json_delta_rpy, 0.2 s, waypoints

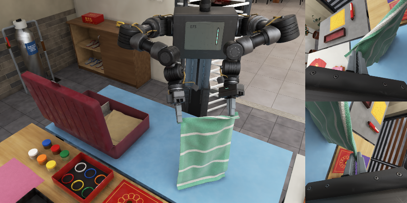R 702 -122 422, 63 15 -76, 74 17 65, 6. L 651 102 432, 72 1 -70, -57 -56 -60, 3. Base. Camera 1521 -129 1104, -81 -11 -58, -11 99 -3

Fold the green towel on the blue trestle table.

{"right": {"position": {"x": -32.4, "y": -9.0, "z": -10.9}, "rotation": {"roll": -0.5, "pitch": 2.0, "yaw": 0.0}, "grip": 0.07}, "left": {"position": {"x": -32.5, "y": -8.0, "z": -11.9}, "rotation": {"roll": -0.5, "pitch": 2.0, "yaw": 0.0}}}
